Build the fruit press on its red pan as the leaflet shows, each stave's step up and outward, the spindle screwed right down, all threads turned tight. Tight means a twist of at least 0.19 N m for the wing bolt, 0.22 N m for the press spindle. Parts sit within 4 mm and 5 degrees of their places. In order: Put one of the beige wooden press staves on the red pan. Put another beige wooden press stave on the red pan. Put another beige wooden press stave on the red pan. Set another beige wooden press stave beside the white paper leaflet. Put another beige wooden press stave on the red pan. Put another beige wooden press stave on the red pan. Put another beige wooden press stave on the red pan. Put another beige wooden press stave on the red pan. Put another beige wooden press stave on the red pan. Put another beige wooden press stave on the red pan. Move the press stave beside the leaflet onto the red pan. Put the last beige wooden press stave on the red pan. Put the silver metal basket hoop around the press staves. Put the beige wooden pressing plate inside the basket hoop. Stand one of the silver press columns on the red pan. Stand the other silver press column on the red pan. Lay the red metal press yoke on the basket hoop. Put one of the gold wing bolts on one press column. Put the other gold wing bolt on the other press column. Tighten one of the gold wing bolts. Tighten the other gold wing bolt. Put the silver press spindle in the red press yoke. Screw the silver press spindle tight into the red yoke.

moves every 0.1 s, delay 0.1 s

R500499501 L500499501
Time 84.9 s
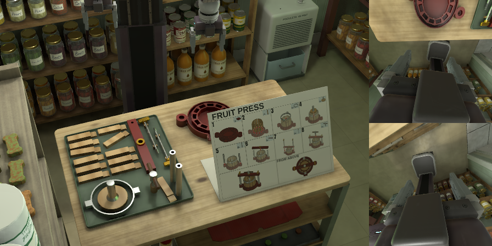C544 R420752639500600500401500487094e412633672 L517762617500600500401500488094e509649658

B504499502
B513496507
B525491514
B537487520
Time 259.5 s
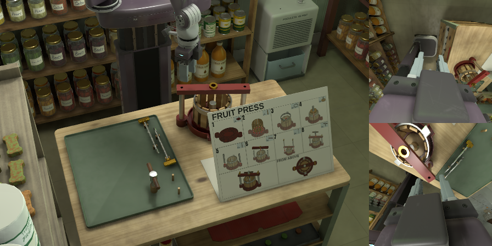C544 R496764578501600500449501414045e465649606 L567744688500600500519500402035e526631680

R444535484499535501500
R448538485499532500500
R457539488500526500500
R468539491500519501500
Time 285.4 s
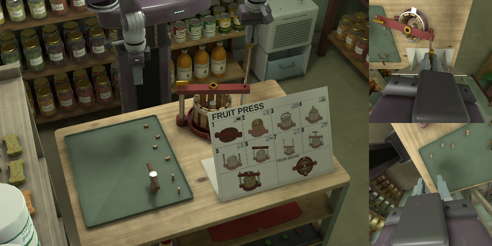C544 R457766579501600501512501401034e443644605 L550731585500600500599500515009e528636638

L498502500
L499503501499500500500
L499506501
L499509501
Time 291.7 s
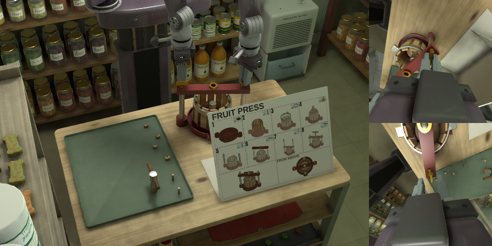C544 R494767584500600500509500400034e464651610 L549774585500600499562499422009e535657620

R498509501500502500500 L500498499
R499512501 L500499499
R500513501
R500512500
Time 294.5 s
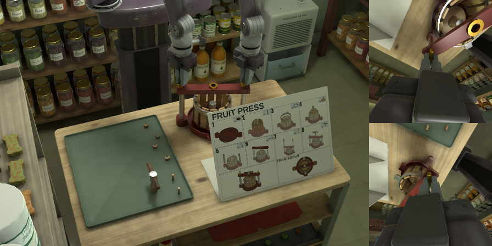C544 R494775585500600499429500570009e467656607 L550774586500600500436500577009e535658619

R497500500501545499500 L496499497499559500500
R497500500500545499500 L496499497499559500500
R497500500500545500500 L496499498499558500500
R497500501500544500500 L496499498499558500500
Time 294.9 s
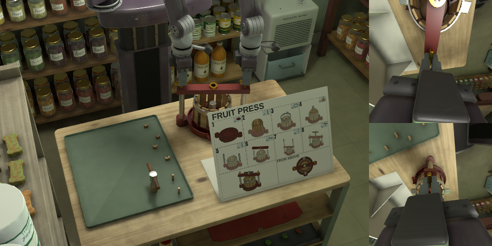C544 R495775585500600500487500599009e467656607 L550774585501600500517500599009e535658620

R497500501500541500500 L496499499499555500500
R497500501500526500500 L496499499499535500500
R497500501500510500500 L496499500499514500500
hold
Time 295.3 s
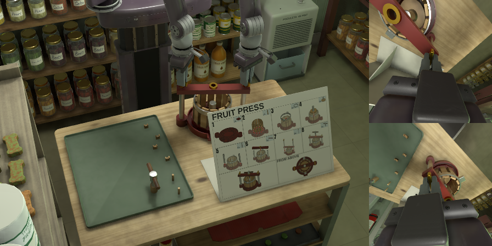C544 R495775584500600500541500591009e467656607 L550774585501600499577500564009e535658620

hold
R497500501500500500540 L496499500500500500540
R497500501500500500540 L496499500500500500540
R497499501500499499538 L497499500499500500540
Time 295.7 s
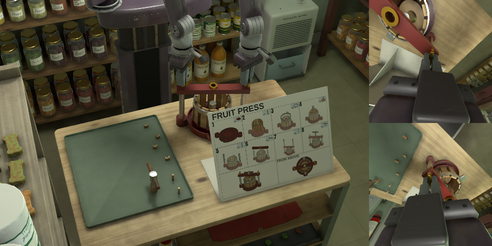C544 R494775584500600500543500590016e467656607 L550774584501600499579500562012e535658620

L499499501499500500510
R500499501500500500500
hold
R499500501500496500500 L499500501500496500500
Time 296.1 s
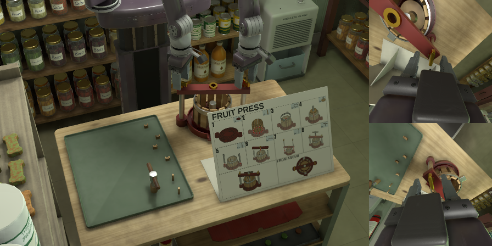C544 R494775584500600500543500590054e467656607 L549774584501600499579500562054e535658620

R499499501500475500500 L498499501500475500500
R498499501500453500500 L498499501500453500500
R499499501500442500500 L499499501500443501500
R499499501500441500500 L499499501500441501500
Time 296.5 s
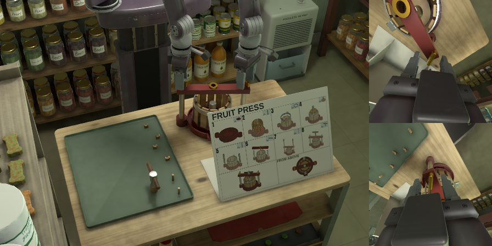C544 R494775585500600500509500600054e467656608 L549774584501600499552501585054e535658620

R499499501500441500500 L499499501500440500500
R499500500500440499500 L499499501500440500500
R499500500500440499500 L499499500500440500500
R499499501499440500500 L499499500500441500500
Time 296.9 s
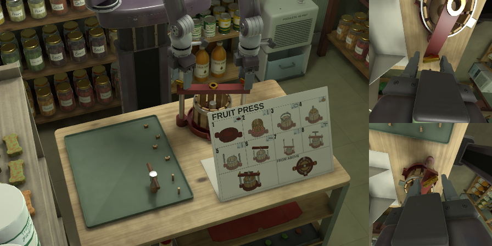C544 R494775585500600500429500570054e467656607 L550774584500600499468501595054e535658620

R499499501499440500500 L499499501500440501500
R499499501500440500500 L499499501500440501500
R499499501500441500500 L499499501500440500500
R499499501500440500500 L499499501500440500500
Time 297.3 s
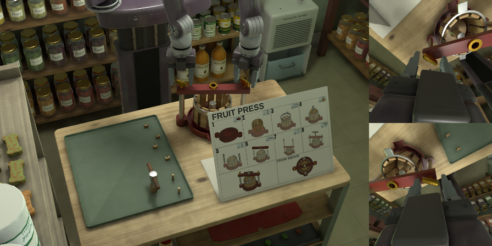C544 R494775585500600500401500489054e467656608 L550774584500600499406500535054e535658620

R499499500500440500500 L499499501500440500500
R499499500499440500500 L499499501500441500500
R499499501499440500500 L499499501499441500500
R499499501500440500500 L499499500499440501500
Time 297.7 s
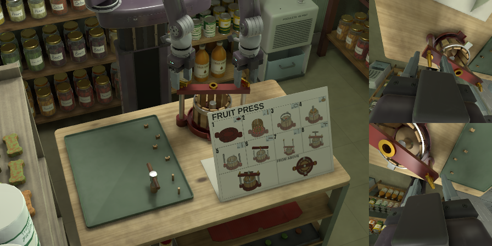C544 R494775584500600500446500416054e467656608 L550774584501600499414500450054e535658620

R499499501500441500500 L499499501500440501500
R499500501500441500500 L499499501500440501500
R499500501499440500500 L499499501500440500500
R499499501499440500500 L499499501500440500500
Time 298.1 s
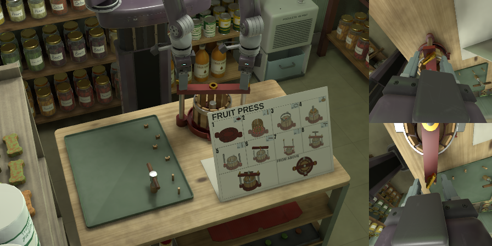C544 R494775585500600500530500405054e467656608 L550774584500600499484499401054e535658620

R499499501500440500500 L498499501500440500500
R499499501500440500500 L498499501499440500500
R498499501500440500500 L499499501499441500500
R498499501500440500500 L499499501500441501500
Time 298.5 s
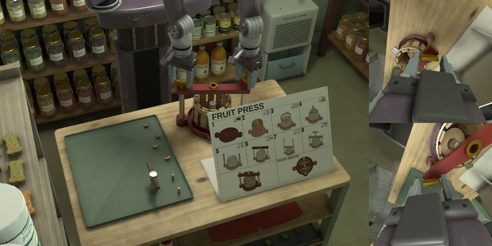C544 R494775585500600500593500463054e467656608 L549774584501600499567499426054e535658620

R499499501500441500500 L499499500500440501500
R499499501499445499460 L499499500500444500460
R499500501500465499460 L499499501500465500460
R499500501500487500460 L499499501500487500462
